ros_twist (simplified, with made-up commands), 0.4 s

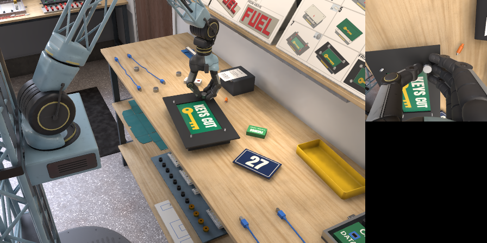R 654 198 78, 0 0 -100, 97 -24 0, 21, tips 0 -20 175, 30 15 176, 0 24 178, -30 16 176. Camera 99 -1019 869, 29 77 -57, 93 -37 -2

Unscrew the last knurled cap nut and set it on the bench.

twist: {linear: {x: 0.000, y: -0.005, z: 0.002}, angular: {x: 0.02, y: 0.00, z: 1.83}}
gripper: {position: 0.006}
thumb: {thumb_x: 0.000, thumb_y: 0.000, thumb_z: 0.000}
index: {index_x: 0.000, index_y: 0.000, index_z: 0.000}
middle: {middle_x: 0.000, middle_y: 0.000, middle_z: 0.000}
ring: {ring_x: 0.000, ring_y: 0.000, ring_z: 0.000}
